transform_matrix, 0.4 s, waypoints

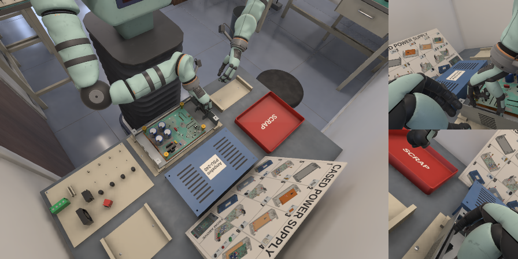R 402 30 60, 0 17 -99, 100 1 0, 30, tips 13 11 105, 13 69 105, 5 37 55. L 381 127 152, -13 -49 -86, -83 53 -18, 20, tips 13 -23 104, 18 -56 105, 4 -55 106. Base. Camera 699 -352 731, -31 37 -88, 65 75 8
right matrix: -0.012 1.000 -0.005 0.402 0.986 0.012 0.165 0.030 0.165 -0.003 -0.986 0.060; gripper: 0.030; thumb: 0.013 0.011 0.105; index: 0.013 0.069 0.105; middle: 0.005 0.037 0.055
left matrix: -0.548 -0.827 -0.125 0.381 -0.689 0.531 -0.492 0.127 0.474 -0.183 -0.861 0.152; gripper: 0.020; thumb: 0.013 -0.023 0.104; index: 0.018 -0.056 0.105; middle: 0.004 -0.055 0.106
base: 0.000 0.000 0.000

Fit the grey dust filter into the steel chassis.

right matrix: -0.011 1.000 -0.006 0.402 0.986 0.012 0.164 0.029 0.164 -0.004 -0.986 0.050; gripper: 0.024; thumb: 0.013 0.014 0.105; index: 0.013 0.065 0.105; middle: 0.005 0.037 0.058
left matrix: -0.548 -0.827 -0.125 0.381 -0.690 0.532 -0.491 0.127 0.473 -0.183 -0.862 0.152; thumb: 0.012 -0.022 0.105; middle: 0.004 -0.056 0.106
